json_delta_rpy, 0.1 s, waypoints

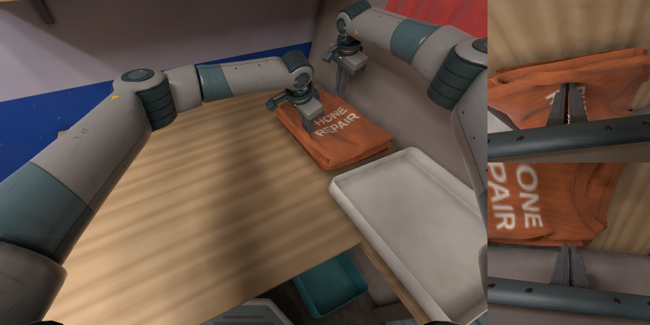R 862 -365 909, 23 -25 -94, 90 42 11, 4. L 689 -224 868, 24 -39 -89, 90 42 6, 5. Base. Head 0 50. Camera 134 -2 1350, 64 0 -77, 0 -100 0

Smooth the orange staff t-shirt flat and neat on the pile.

{"right": {"position": {"x": 2.3, "y": 5.3, "z": 5.8}, "grip": 0.05}, "left": {"position": {"x": -0.4, "y": 1.6, "z": -2.7}, "grip": 0.06}, "base": {"forward": 0.2, "left": -0.1, "turn_left": 0.0}, "head": {"pan": -0.4, "tilt": 0.0}}
